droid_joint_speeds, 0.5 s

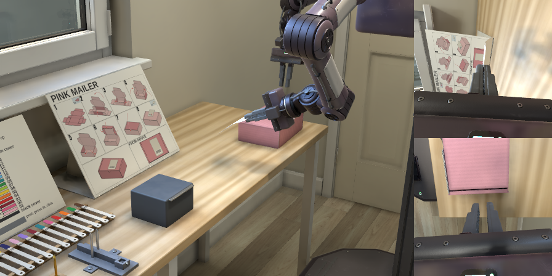R joints 69 45 -92 100 -66 -9 46, 435 -138 151, -2 21 -98, 100 7 0, 12. L joints 19 68 -108 117 78 -25 -44, 357 283 162, 91 3 -41, -41 -1 -91, 0. Torso joints 805. Base. Camera -362 1713 713, 48 -80 -36, -85 -52 1

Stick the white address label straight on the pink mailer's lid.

[0.00, 0.00, 0.00, 0.00, 0.00, 0.00, 0.00, 0.89, -0.74, -1.01, 0.94, -0.16, -0.03, 0.03, -0.98, 1.00, 0.002, 0.000, 0.000, 0.000]
